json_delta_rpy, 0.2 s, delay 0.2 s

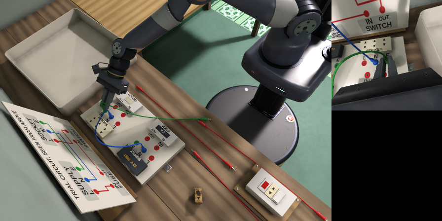R 664 -355 57, 70 10 -70, 15 -99 0, 9. Camera 827 195 853, -33 -39 -86, -70 71 -6

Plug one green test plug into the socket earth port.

{"arm": {"position": {"x": -0.5, "y": -0.1, "z": -8.5}, "grip": 0.00}}
